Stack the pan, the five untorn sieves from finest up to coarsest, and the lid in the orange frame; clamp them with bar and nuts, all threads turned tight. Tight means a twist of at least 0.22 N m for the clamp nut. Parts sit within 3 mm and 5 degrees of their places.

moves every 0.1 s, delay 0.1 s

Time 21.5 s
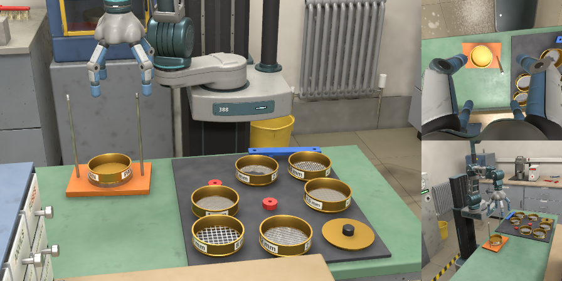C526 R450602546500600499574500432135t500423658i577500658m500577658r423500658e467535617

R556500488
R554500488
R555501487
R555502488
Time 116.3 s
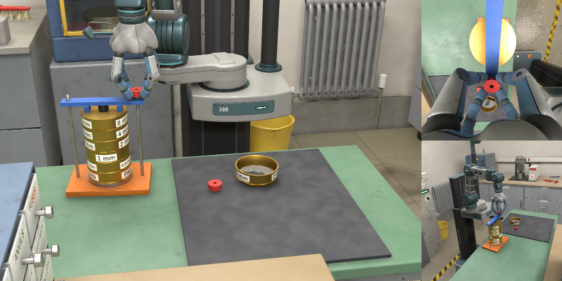C526 R454609550500600500567500574030t500475658i525500658m500525657r475500657e466535622

R500500501500543499500t500507497i489500495m500491496r509500496
R500500500500552499500t500514494i479500490m500482491r519500491
R500500500500557500500t500517491i474500486m500476487r526500486e499501499
R500500500500558500500t500516492m500477488
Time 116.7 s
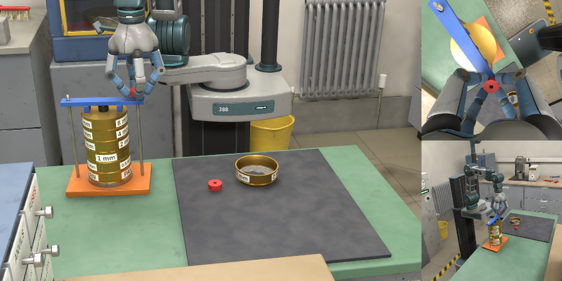C526 R454609551500600500600500509027t500477657i523500657m500522656r476500657e466535622

R500500500500558500500
R500499500500558500500
R500499500500558500500
R500499500500558499500
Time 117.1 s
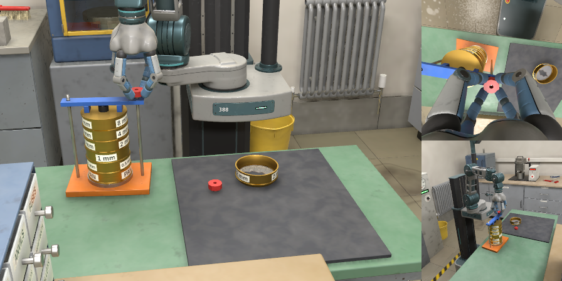C526 R454609551499600500580500440026t500477656i523500657m500522656r476500657e466535622

R500499501500558499500
R500499501500557500500
R500499501501558500500
R500499501500558500500e500500499
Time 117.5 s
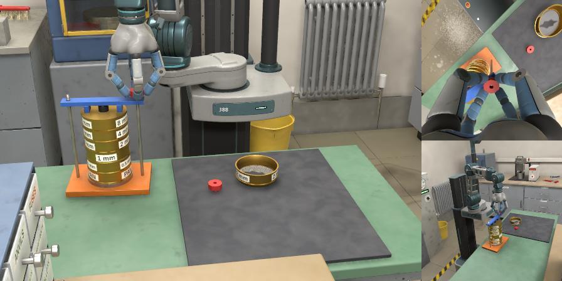C526 R454609550500600500510500400026t500477656i523500657m500523656r476500657e468535621

R500499501500558500500
R500499501500558499500
R500500501500558499500
R500499501500557500500
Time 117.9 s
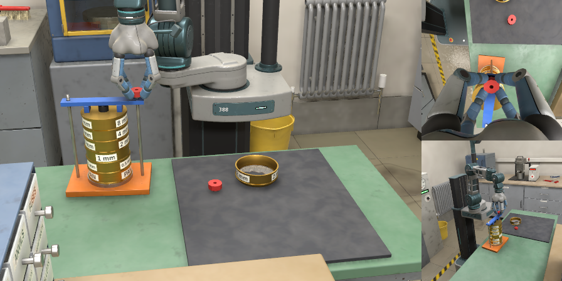C526 R454609550500600500433500426026t500477656i523500657m500522656r476500657e468534621

R501499501500558500500
R501499501500558500500
R501499501500558500500e502499500
R501499501500558500500
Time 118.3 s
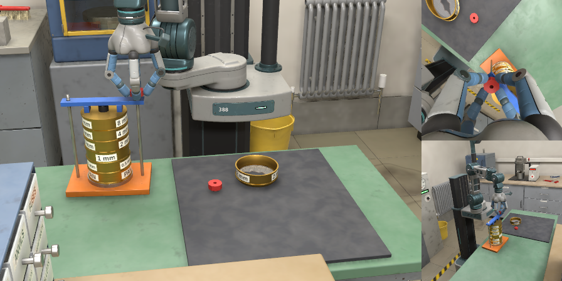C526 R454610550500600500400500500026t500477656i523500657m500523656r477500657e471534620

R501499501500557500500
R501500501500557500500
R501500501500558500500
R501499501500558500500
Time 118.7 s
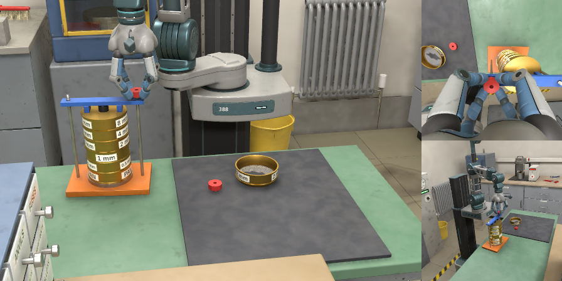C526 R454610550500600500432500574026t500477656i523500657m500522656r477500657e473534620

R502499500500558500500e506500499
R502500500500554500500
R501499500500534500500
R501499500500513500500
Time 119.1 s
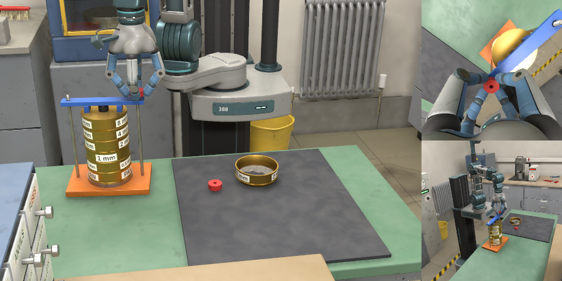C526 R454610551500600500504500600026t500477656i523500657m500522656r477500657e475534619

hold
hold
R501499500500498500500t500511495i481500491m499483492r519500491
R501499500500495500500t500504498i493500497m500494497r507500497
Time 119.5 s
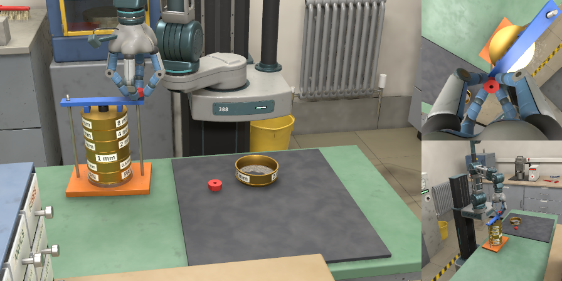C526 R454610551500600500509500600026t500477657i523500657m500522656r477500657e476534618

R501499500500489500500t500499500i501500500m500501500r499500500
R501500500500481500500t500497500i503500500m500503500r497500500
R501500500500465500500t500497500m500503500r497500500
R500500500500449500500
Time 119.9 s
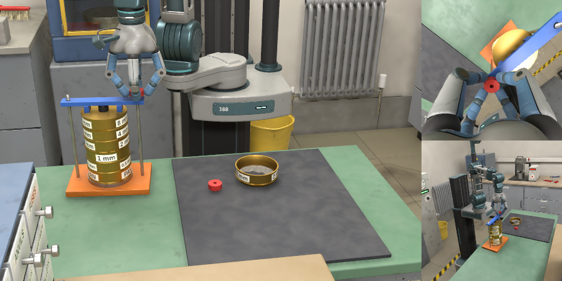C526 R454610551500600500480500598033t500473657i526500658m500526657r474500657e475534619

R500500500499441500500
R500500500500440500500e490501504
R500500500500440500500
R499500500500440500500
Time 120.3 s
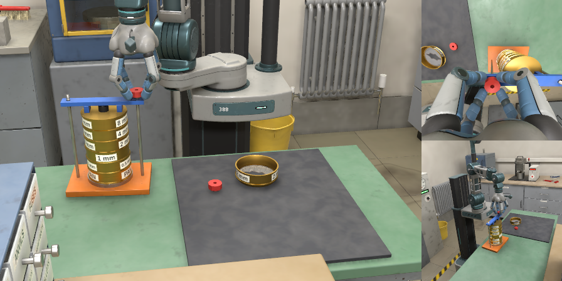C526 R455610551499600500419499558035t500472657i527500658m500527657r473500657e473534620

R500500500500440500500t500501500
R500500500500440500500i502500500
R500499500500440500500t500499500m500501500r499500500
R500500500500440500500t500499500
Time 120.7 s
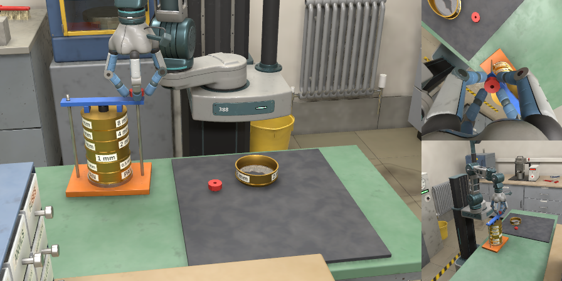C526 R454609551500600500406500465035t500473657i528500658m500527657r473500657e470534621

R500500500501440500500t500499500
R500500500501440500500t500499501i501500500m500501501
R500500500500440500500m500502501r499500501
R500500500500440500500
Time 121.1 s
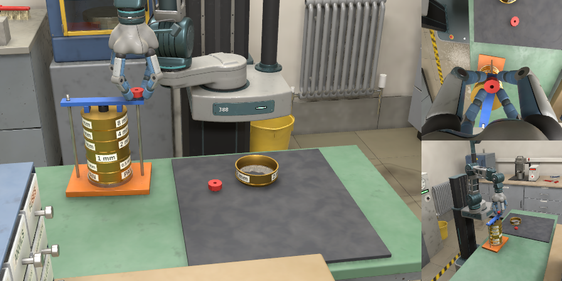C526 R454609551500600500466500406038t500471658i529500658m500528657r472500657e469534621

R500500500500440500500r499500500e493501501
R500500500500440500500
R500500501500440500500
R501500500500440500500
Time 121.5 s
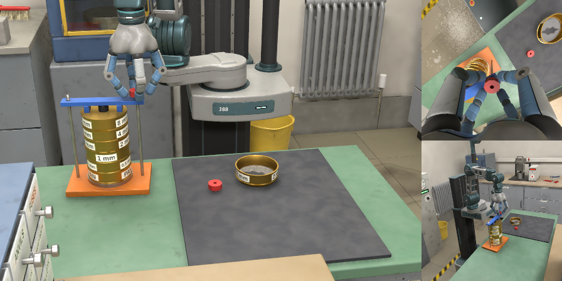C526 R454609551500600500549500413039t500471658i529500658m500529658r471500657e467535621

R501500499500440500500
R500500500500440500500
R500500500500440500500
R500500500500440501500
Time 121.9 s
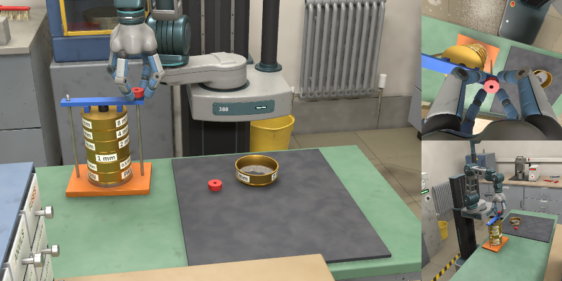C526 R454610551500600500596500471039t500471658i529500658m500529658r471500657e466535621

R500500500500441501500
R500499501500441500500
R500499500500440500500
R500500500499444500500
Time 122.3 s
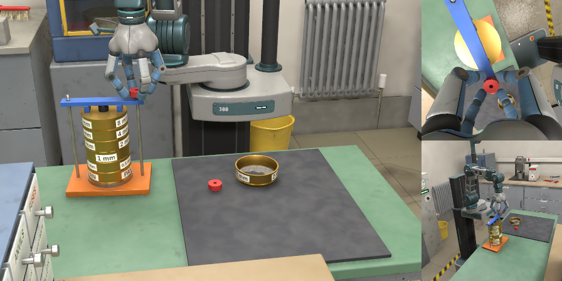C526 R454609551500600501585500553039t500471658i529500658m500529658r471500657e466535621

R500500500499464500500
R500500500500486500500
hold
hold
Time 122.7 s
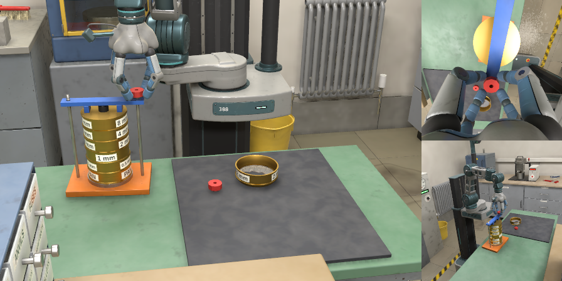C526 R454609551500600500554500584039t500471658i529500658m500529658r471500657e465535622

hold
R500500501500502500500t500506500i495500500m500495500r504500500
R499500500500504500500
R499500500500509500500t500506500i495500500m500495500r504500501
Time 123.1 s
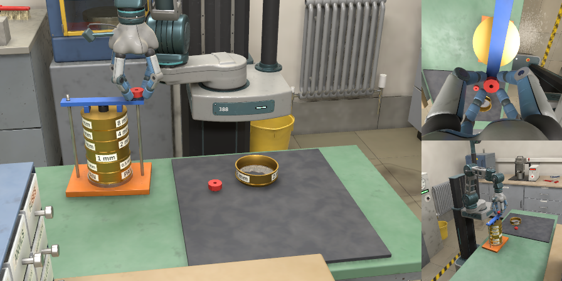C526 R454609551500600500557500582032t500475658i526500658m500526658r473500657e465535621

R500500500500514500500t500500499i495500500m500495500r504500500
R501500501500522500500i497500500m500499500r499500500
R500500500500531500500t500509497i490500496m500490496r509500496e498502501
R500500500500542500500t500516494i481500491m500482491r519500491
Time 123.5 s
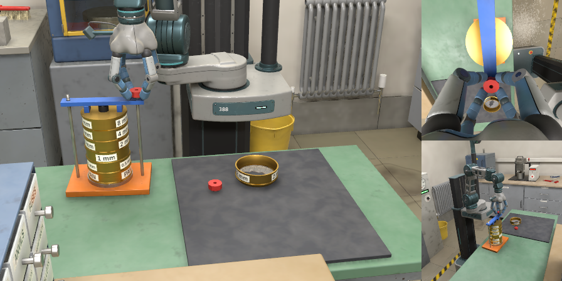C526 R454609551500600500575500566030t500475658i524500658m500524658r474500658e466535621

R500500500500552500500t500519491i474500485m500475486r526500486
R500500500500557500500m500475486r526500486
R500500500500558500500
R500499500500558500500r525500487
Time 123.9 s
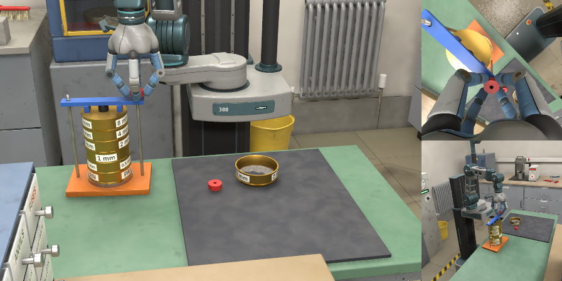C526 R454610551500600500600500498026t500478657i522500657m500523657r476500657e466535622

R500499500500558499500t500517492
R500500500500558499500
R500500500500558500500
R500499500500558500500e500500499
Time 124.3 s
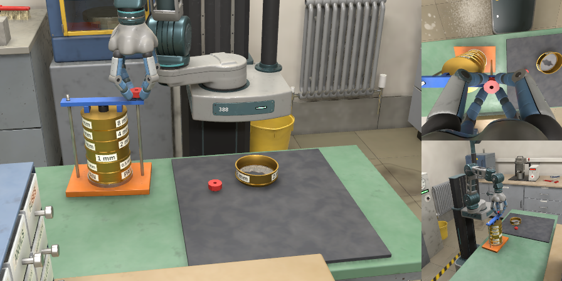C526 R454610551500600500566500425026t500478657i522500657m500523657r476500657e467535621

R499499500500558500500
R499500500500557500500
R499500500500558499500
R499499501500558499500
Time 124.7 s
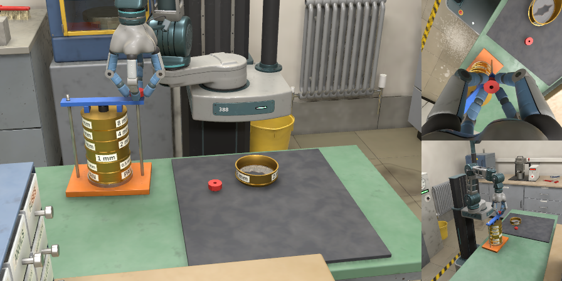C526 R454610551500600500489500401026t500478657i522500657m500523657r476500657e468535621

R499499501500558500500
R499500501500558500500e501499500
R499499501500558500500
R499499501500558500500
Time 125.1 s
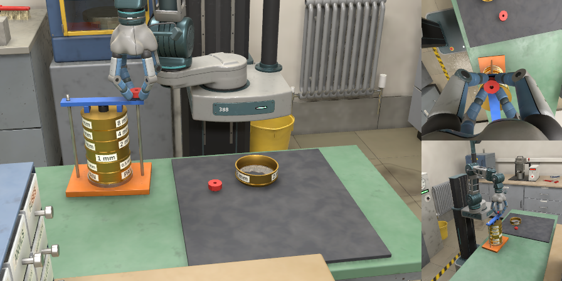C526 R454610550500600500419500441026t500478657i523500657m500523657r476500657e469534621

R499500501500558500500
R499499502500558500500
R500499502500558500500
R500500502500558500500e504500500
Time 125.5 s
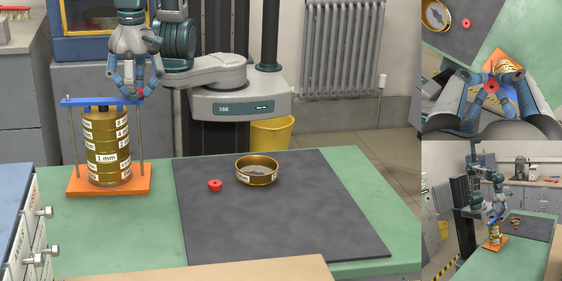C526 R454610550500600500405500530026t500478657i523500657m500523657r476500657e472534620

R500499502500558500500
R500499502500558500500
R501500501500558500500
R501499501500558500500e506500499
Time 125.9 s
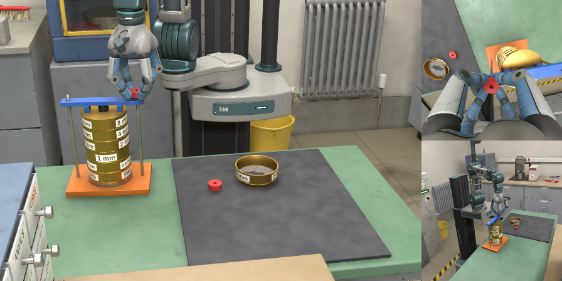C526 R454610550500600500449500586026t500478657i523500657m500523657r476500657e473534619

R501499501501554500500
R501499501501534500500
R501499501500513500500
hold
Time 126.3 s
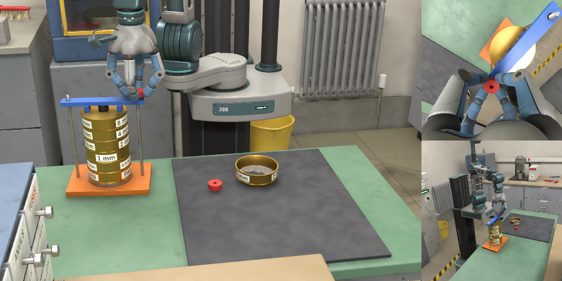C526 R454610550500600500509500600026t500478657i523500657m500523657r476500657e475534619

R501499501500500500500
hold
hold
R501499501500497500500t500508496i487500494m500487494r513500494
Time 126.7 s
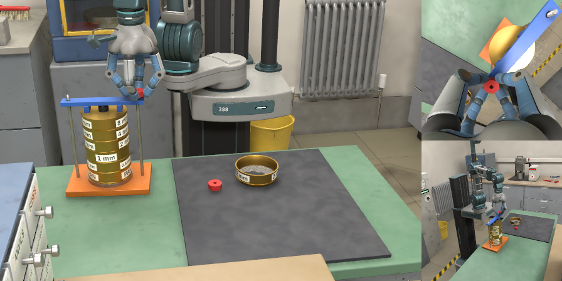C526 R454610550500600500510500600026t500478657i523500657m500523657r476500657e476534619

R501499501500494500500t500501500i500500499m500501500r501500500
R501499501500488500500t500498500i502500500m500502500r498500500
R501500500500481500500t500496500i504500500m500504500r496500500
R501500500500464500500i503500500m500504500r496500500
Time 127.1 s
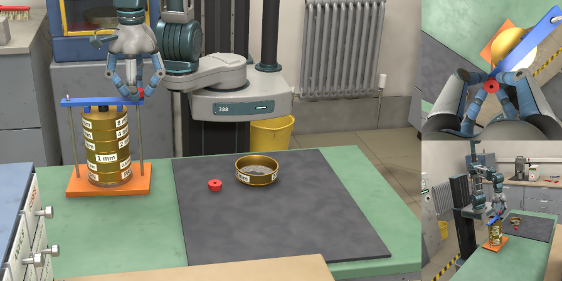C526 R454610551500600500498500600031t500475658i525500658m500525657r474500657e475534619

R500500500500449500500t500498500r498500500
R499500501500442500500t500498500i502500500
R499500500500440500500e490500503
R500500500500440500500m500501500
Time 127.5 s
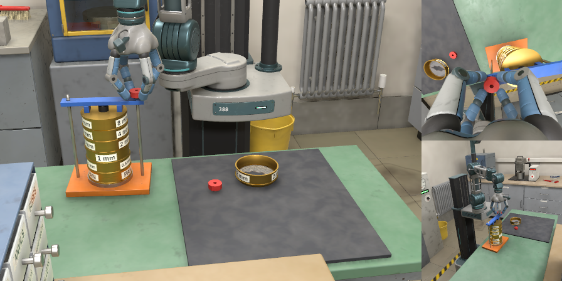C526 R454610551500600500433500574038t500472658i528500658m500528658r471500657e474534619

R500500500500440500500
R500500500500440500500
R500500500500440500500r499500500
R500499500500440500500
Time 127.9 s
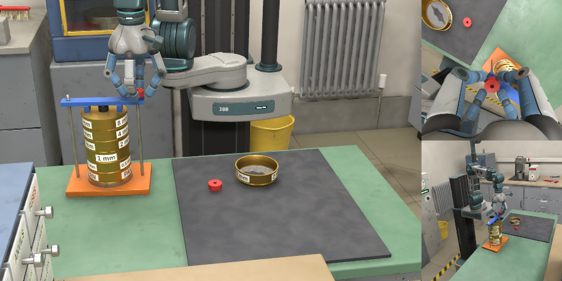C526 R454610551500600500401500486039t500471658i529500658m500529658r471500657e470534620

R500500500500440500500
R500500500500440500500
R500500500500440500500
R500500500500440500500e494502502
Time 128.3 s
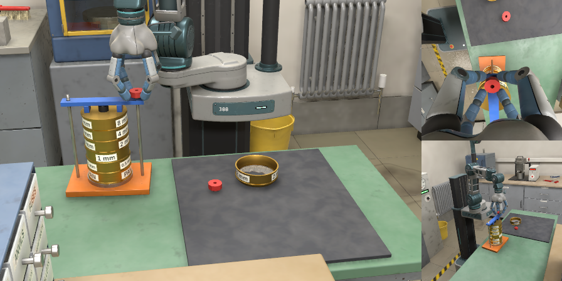C526 R454610551500600500437500422039t500471658i529500658m500529658r470500657e469534620

R500500500500440500500
R500500500500440500500
R500500500500440500500
R501500500500440500500
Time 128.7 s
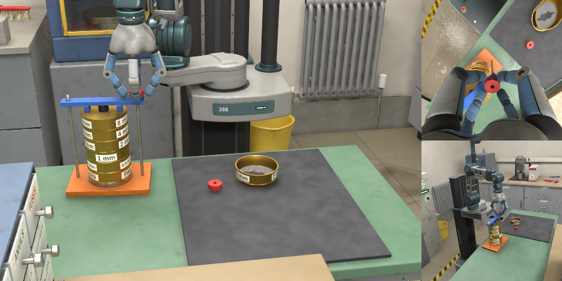C526 R454610551500600500519500402039t500471658i529500658m500529658r470500657e467535621

R501499500500440500500
R500499500500440500500
R500500500500440500500
R500500500500440500500
